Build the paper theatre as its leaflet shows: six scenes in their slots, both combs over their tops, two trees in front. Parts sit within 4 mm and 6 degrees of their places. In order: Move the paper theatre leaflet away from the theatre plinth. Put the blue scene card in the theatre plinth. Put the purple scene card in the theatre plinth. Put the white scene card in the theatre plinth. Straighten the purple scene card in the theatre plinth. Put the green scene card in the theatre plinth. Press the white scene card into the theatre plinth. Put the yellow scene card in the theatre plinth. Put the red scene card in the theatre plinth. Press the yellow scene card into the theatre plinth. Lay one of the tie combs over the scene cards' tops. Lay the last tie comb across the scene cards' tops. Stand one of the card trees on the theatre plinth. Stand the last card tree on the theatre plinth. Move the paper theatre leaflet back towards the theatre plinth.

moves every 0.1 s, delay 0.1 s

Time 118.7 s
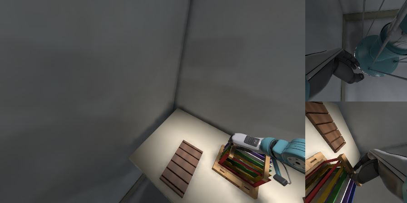C541 R595630316524591534425495566003t515533624i516557625m507545565e633561225 L439707223520575437475442423026t515474625i522433625m504433625e399598202

R500504500
R500503500
hold
hold
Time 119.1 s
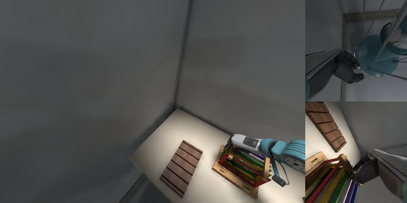C541 R595631316524591534425495566003t515532624i516557625m507545565e633562225 L439707223520575437475442423026t515474625i522433625m504433625e399598202

hold
Rt500504499i500497499
Rt500501500i500500501
Rt500499500i500501500
Rt500498500i500501500
Rt500498500i500502499
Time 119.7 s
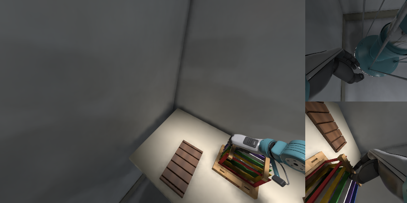C541 R595631316524591534425495566005t515531624i516558626m507545565e633562225 L439707223520575437475442423026t515474625i522433625m504433625e399598202

Rt500497500i499503500
Rt500495500i499508500m500500502
Rm499501504
Rt500498500m499499506
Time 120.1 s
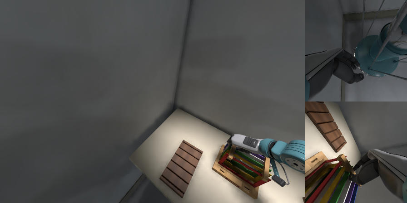C541 R595631316524591534425495566010t515528624i515562625m507545565e633562225 L439707223520575437475442423026t515474625i522433625m504433625e399598202

Rm500500504
Ri500501500
Rm500500502
hold
hold
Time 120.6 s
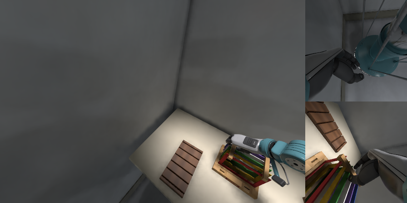C541 R595631316524591534425495566015t515526624i515567626m506544572e633562225 L439707223520575437475442423026t515474624i522433625m504433625e399598202

R500500499m500500502
hold
R500497500
R499492500m500499501
R500483500
R500474500
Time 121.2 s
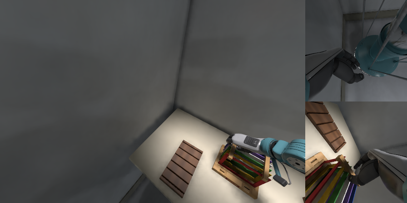C541 R595628315524591534425495566014t515526624i515567626m506543574e633560225 L439707223520575437475442423026t515474625i522433625m504433625e399598202

R501464500499500500500
R502454500498500499500
R504448501497500498500
R504446501496500499500
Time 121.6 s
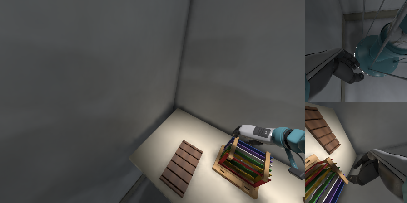C541 R596609316525591532425498566014t515526624i515567626m506543574e634553223 L439707223520575437475442423026t515474624i522433625m504433625e399598202

R504445500496500500500
R504445500497499500500
R504445500497497501500
R505445500497495502500
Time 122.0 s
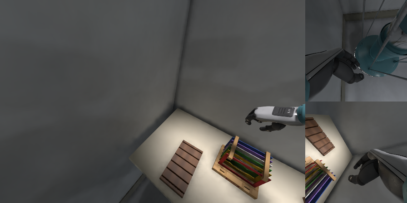C541 R597589315525593528424501565014t515526624i515567626m506543574e635550223 L439707223520575437475442423026t515474624i522433625m504433625e399598202

R504450500497495502500
R503460500497496502500
R502475500498497502500
R501489500
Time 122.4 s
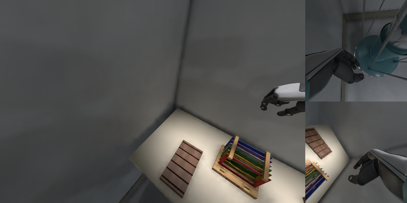C541 R599570315520594526420501560014t515526624i515567626m506543574e634549228 L439707223520575437475442423026t515474625i522433625m504433625e399598202

hold
hold
hold
B497499497
B490495490
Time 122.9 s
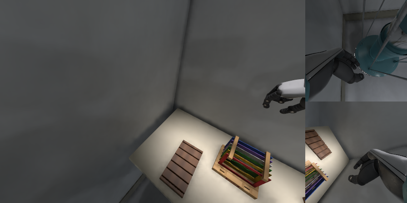C541 R599568315519595526419500559014t515526624i515567626m506543574e634549230 L439707223520575437475442423026t515474624i522433625m504433625e399598201

B480489479
B469483468
B460479459
B453476452
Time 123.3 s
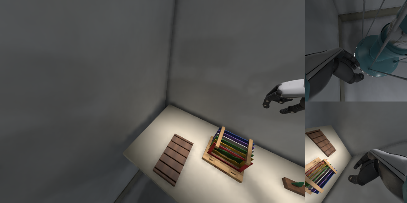C541 R599568315519595525419501559014t515526624i515567626m506543574e633549234 L439707223520575437475442423026t515474624i522433625m504433625e398598202

B448473446
B445472442
B443472441
B444472443
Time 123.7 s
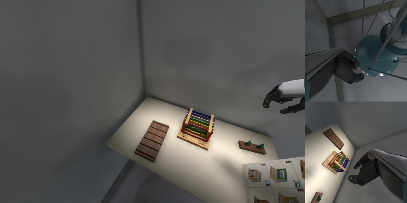C541 R599569315519595526419500559014t515526624i515567626m506543574e634549229 L439707223519575437475442423026t515474624i522433625m504433625e398598201

B448474446
B454477451
B461480459
R499500502 B469484468
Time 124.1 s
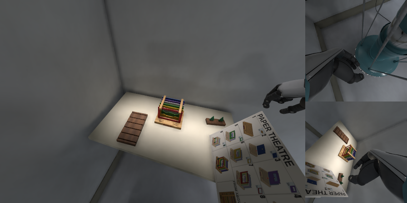C541 R599568315519595526419500559014t515526624i515567626m506543574e633549234 L439707223519575437475442423026t515474624i522433625m504433625e398598203

B479489478
B490494489
B498494492
B500486483
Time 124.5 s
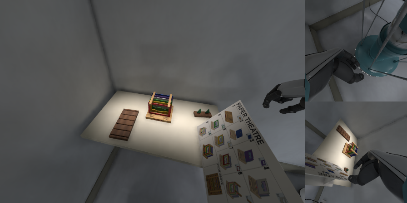C541 R599568315519595526419500559014t515526624i515567626m506543574e634549230 L439707224520575437475442423026t515474625i522433625m504433625e398598202

B499472467
B497459451
B495450440
B494445434
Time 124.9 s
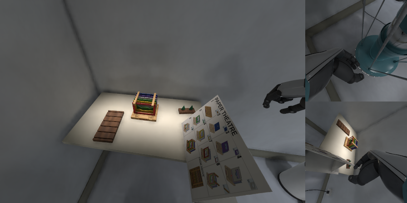C541 R599568315520595526419501559014t515526624i515567626m506543574e631549233 L439707223520575437475442423026t515474624i522433625m504433625e396598200

B495445434
B495449438
B496456447
B497467460
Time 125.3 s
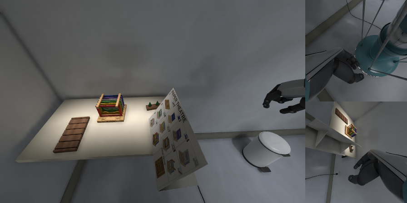C541 R599569315519595526419500559014t515526624i515567626m506543574e631549233 L439707223519575437475442423026t515474624i522433625m504433625e396598200

B499481476
hold
hold
hold
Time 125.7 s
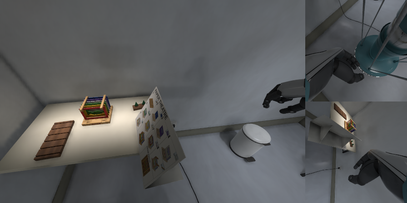C541 R599568315519595526419500559014t515526624i515567626m506543574e634549229 L439707223520575437475442423026t515474625i522433625m504433625e399598201

hold
hold
hold
hold
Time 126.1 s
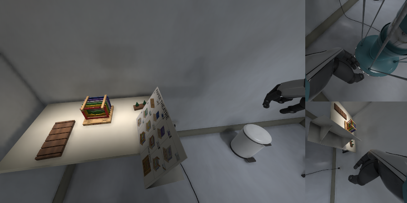C541 R599568315519595526419500559014t515526624i515567626m506543574e634549230 L439707223520575437475442423026t515474624i522433625m504433625e398598202

Li500499500
Lt500506501i499492502m500506497
Lt499518502i497480502m501517483
Lt500527501i496468500m501522466
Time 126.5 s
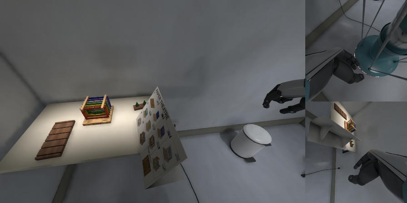C541 R599568315519595526419500559014t515526624i515567626m506543574e634549230 L439707223520575437475442423033t515480626i521424627m504440620e399598202

Lt501529499i495470497m501516461
Lt500523496i496481496m501507468
Lt500513497m501502485
Lm501501494
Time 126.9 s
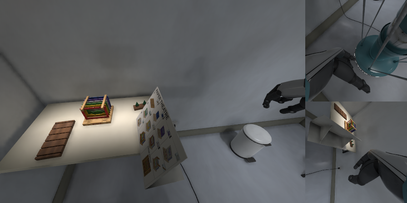C541 R599568315519595526419500559014t515526624i515567626m506543574e634549230 L439707223520575437475442423068t515509624i516396624m506456579e399598202

Lm500500497
L499498502500499499500t500494501i500504501
L497492509500498498500t500488501i500509501
L494483518500496495500t500488501i500511501
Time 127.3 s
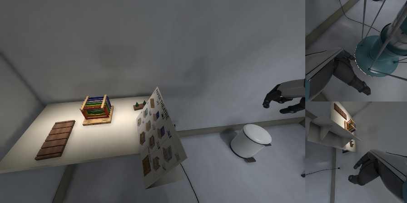C541 R599568315519595526419500559014t515526624i515567626m506543574e634549230 L439706224521575437475442422066t515508624i515397625m506457575e398598202

L490474528501493492500t500488500i500513500
L487468535501491491500t500488500i500514500
L487465538501490490500t500488500i500513500
L487464539501490489500t500487500i500513500
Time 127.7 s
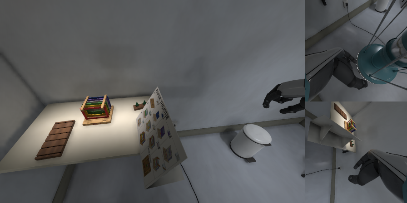C541 R599568315519595526419500559014t515526624i515567626m506543574e634549230 L435695237535573441477446419042t515493624i515414625m506457575e389592206

L487465539501490489500t500489500i500513500
L487465538500490489500t500491500i500512500e485484510
L487465538501490489500t500492500i500510500
L487464539501490489500t500491500i500504500
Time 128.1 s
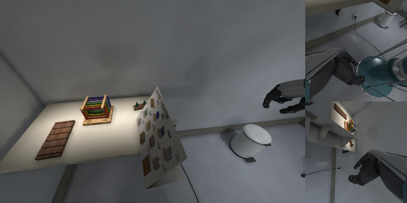C541 R599568315519595526419500559014t515526624i515567626m506543574e634549230 L430680253554567449481450415022t515480625i515429625m506457575e380584212

L487464539501490489500t500497500i500504500
L487465538501489489500t500496500
L486466538501489489500t500498499i500503499m500500499
L487465538501490489500t500499500i499500500m501500500
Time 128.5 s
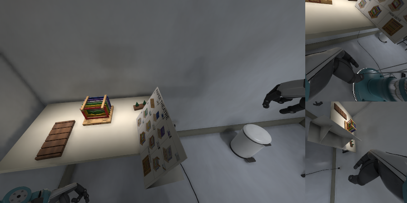C541 R599569315519595526419500559014t515526624i515567626m506543574e634549229 L425664270571558459487454412014t515474625i516434625m506457574e377580214

L487465539501490489500t500498500i500501500
L488466538501490489500t500494499i500505499m500500498
L489466538501490489500t500499500i500499500m500500499
L491466539501490489500i500499500m499500500
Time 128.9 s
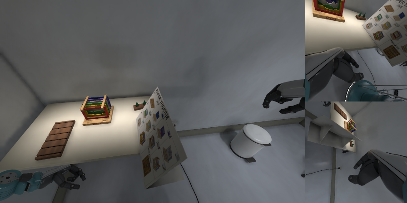C541 R599569315519595526419500559014t515526624i515567626m506543574e634549230 L420647289585545473493457410008t515470624i516437624m507457573e376580218

L495468541501490489500
L501470543502492490500e498505519
L506473545504496493500e498505525
L511475546506499496500e499505530
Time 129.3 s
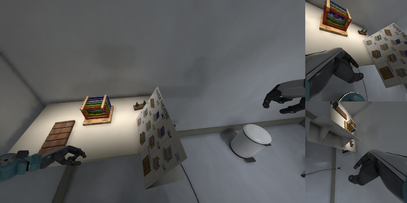C541 R599568315519595526419501559014t515526624i515567626m506543574e634549230 L420635305593534483498460408011t515472624i516435625m506457574e375582223

L516477546506500497500e501507533
L520480545506500497500e504510534
L521481546506500497500e508512535
L521481546507500497500e511512536
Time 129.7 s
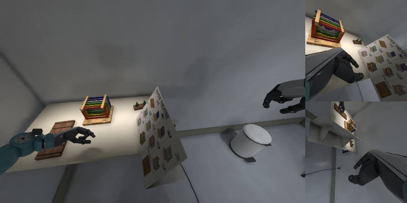C541 R599568315519595526419501559014t515526624i515567626m506543574e634549230 L428624327594530485495469405011t515472624i516434625m506457574e377586241

L522481546507500497500
L522482546506500497500
L521483547506500497500
L521484547506499498500
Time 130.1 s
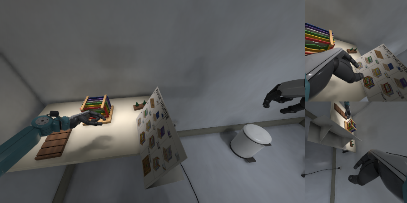C541 R599568315520595526419501559014t515526624i515567626m506543574e634549230 L436617344595527487493477403011t515472624i516434625m506457574e382590254

L521484547506496501500
L520484547505492504500
L519485548503489507500
L518487548502487508500
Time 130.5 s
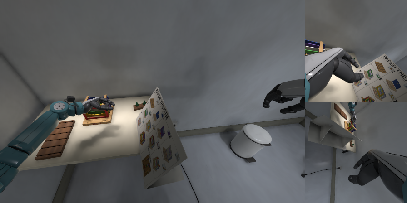C541 R599568315520595526419501559014t515526624i515567626m506543574e634549230 L445611365595530495500484401011t515472624i516434625m506457574e391592270

L518488548502486509500
L518489549503486509500
L518489549503486509500
L518489549502486509500
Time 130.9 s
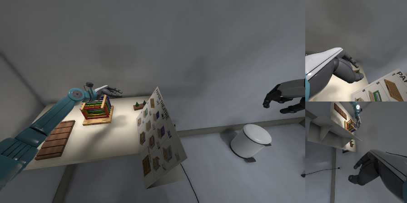C541 R599568315520595526419501559014t515526624i515567626m506543574e634549230 L452606386590541513519489403011t515472624i516434625m506457574e398588283

L517489548502486509500
L516490544502487508500
L513493534502490506500
L508496522502493505500
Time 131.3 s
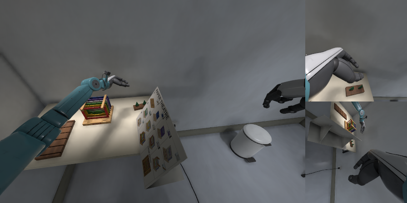C541 R599568315520595526419501559014t515526624i515567626m506543574e634549230 L459601406581550529537494407011t515472624i516434625m506457574e412581297

L503499511501496503500
hold
hold
hold
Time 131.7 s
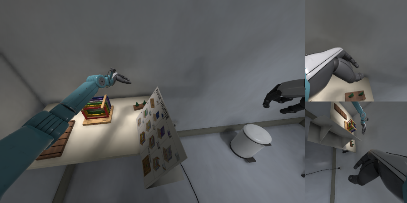C541 R599568315519595526419500559014t515526624i515567626m506543574e634549230 L461601410578553534542497409011t515472624i516434625m506457574e418578301

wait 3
L499501500
hold
hold
L499500500
R500502500 L500503500
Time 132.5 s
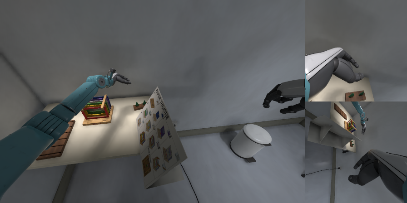C541 R599568315519595526419500559014t515526624i515567626m506543574e634549230 L460601410578553534542497409011t515472624i516434625m506457574e418578301

R500508501e500510502 L500508500e501510500
R500515501e500520504 L501516500e502521500
R500522501e501524503 L500523501499500500500e502529501
R500526501e501525501 L500526502e503532501
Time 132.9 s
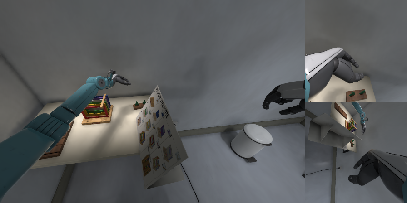C541 R599569314519595526419500559014t515526624i515567626m506543574e634549229 L460602409578553534542496409011t515472624i516434625m506457574e418579299

R500528500e501525500 L500529500e503534500
R500525500499500500500e501523501 L501525500e501531500
R500521500e501521502 L500521500e499529501
R500520500e501521501 L500521500e499529501
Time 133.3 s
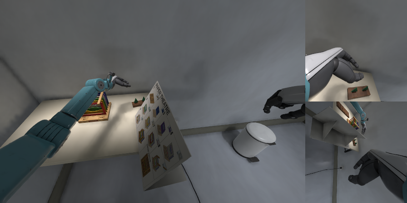C541 R598571311519595525419501559014t515526624i515567626m506543574e634551226 L460604406578553533542496409011t515472624i516434625m506457574e418585296

R500521500e502521500 L500521500e499529501
R500521500e502520500 L500521500e499528501
R500521500e502519499 L500521500e499528501
R500520500e502518499 L500520500e500528501
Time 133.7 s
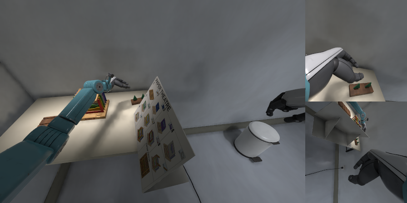C541 R598571307519595525419501559014t515526624i515567626m506543574e634550222 L459604402578553534542496409011t515472624i516434625m506457574e417588293

R500520500e502517499 L500520500e500528501
R500520500e502516499 L500519500e500528501
R500520500e502515498 L500519500e501529501
R500518499e502514497 L500518500e501529501
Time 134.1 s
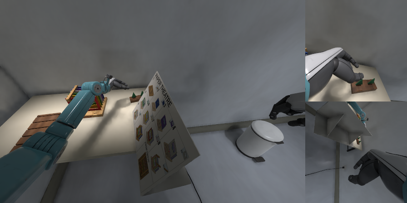C541 R597570304519595525419501559014t515526624i515567626m506543574e634547219 L459603399578553534542496409011t515472624i516434625m506457574e417589290

R500514499501500500500e501514498 L500514500e501528502
R500508499e501510499 L500507500e502521502
Re500503499 L500501500501500500500e502510500
L500498499
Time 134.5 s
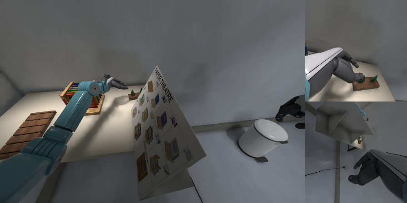C541 R597567300519595526419500559014t515526624i515567626m506543574e634545214 L458600395578553534542496409011t515472624i516434625m506457574e417592287

hold
hold
L501502501
L501505500
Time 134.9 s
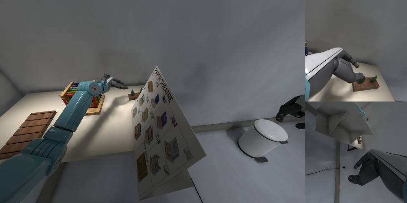C541 R597568300519595526419500559014t515526624i515567626m506543574e634545214 L458600395578553534542497409011t515472624i516434625m506457574e417593287

L500514500499499500500
L500524500
R500500500 L500526500
L500521499
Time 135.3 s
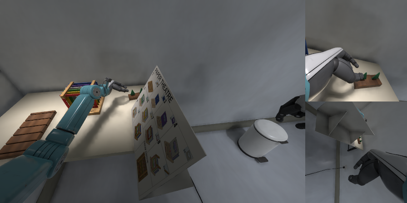C541 R597568300519595526419500559014t515526624i515567626m506543574e634545214 L458607395577553534543496410011t515472624i516434625m506457574e418594286

L500511499
hold
hold
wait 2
L509505504t500496500i500502500
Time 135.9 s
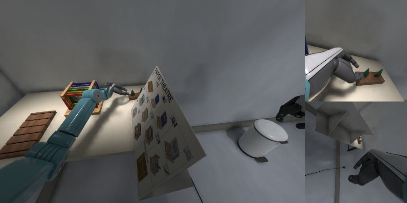C541 R597567300519595526419500559014t515526624i515567626m506543574e634545214 L458611395577553534543496410011t515472624i516434625m506457574e419595285

L518509507t500495500i500503500
L518509506t500495500
L512506504t500496500i500503500
L506504502t500496500i500503500
